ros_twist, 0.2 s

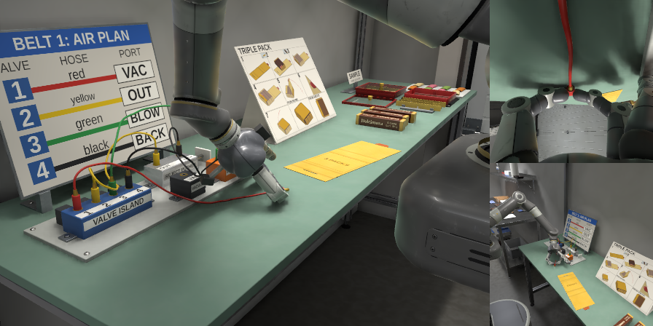R 531 -191 12, -27 -61 -74, 81 -57 17, 6, tips 0 -16 158, 30 119 162, 0 13 161, -30 110 168. Camera 14 598 406, 58 -75 -34, -79 -61 1

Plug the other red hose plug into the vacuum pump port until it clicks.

twist: {linear: {x: -0.001, y: 0.001, z: 0.005}, angular: {x: 0.00, y: 0.00, z: 0.00}}
gripper: {position: 0.000}
thumb: {thumb_x: 0.000, thumb_y: 0.000, thumb_z: 0.000}
index: {index_x: 0.000, index_y: -0.005, index_z: 0.004}
middle: {middle_x: 0.000, middle_y: 0.000, middle_z: 0.000}
ring: {ring_x: 0.000, ring_y: -0.025, ring_z: 0.018}
